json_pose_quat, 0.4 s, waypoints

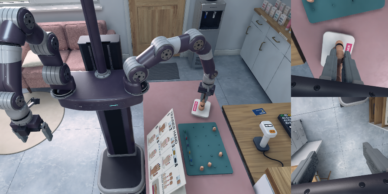R 342 -229 409, 0 0 -100, 0 100 0, 94. L -63 614 165, 1 0 -100, -38 -92 0, 16. Base. Camera 834 220 1105, -71 1 -70, 4 100 -3
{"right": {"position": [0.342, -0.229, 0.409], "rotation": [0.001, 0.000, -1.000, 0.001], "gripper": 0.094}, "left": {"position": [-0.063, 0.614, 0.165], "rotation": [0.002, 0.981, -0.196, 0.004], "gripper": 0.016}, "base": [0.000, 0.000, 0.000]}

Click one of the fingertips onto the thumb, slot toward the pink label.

{"right": {"position": [0.342, -0.230, 0.409], "rotation": [0.001, 0.000, -1.000, 0.000]}, "left": {"position": [-0.064, 0.614, 0.165], "rotation": [0.001, 0.981, -0.196, 0.003], "gripper": 0.030}}
